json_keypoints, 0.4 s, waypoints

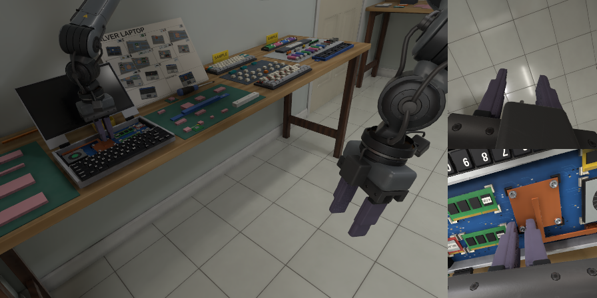R 574 -403 26, 0 0 -100, 95 -32 0, 13. L 650 322 77, 19 -18 -97, -70 -72 0, 43. Base. Camera 1021 334 446, -69 -46 -55, -51 86 -8
{"right": {"points": [574.3, -403.3, 146.1, 558.8, -398.2, 26.1, 590.1, -408.8, 26.2]}, "left": {"points": [627.0, 343.3, 193.3, 627.6, 299.1, 77.4, 671.6, 344.4, 77.5]}, "base": [0.0, 0.0, 0.000]}

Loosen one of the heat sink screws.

{"right": {"points": [574.8, -403.5, 148.8, 566.0, -389.9, 28.7, 583.9, -417.6, 28.8]}}
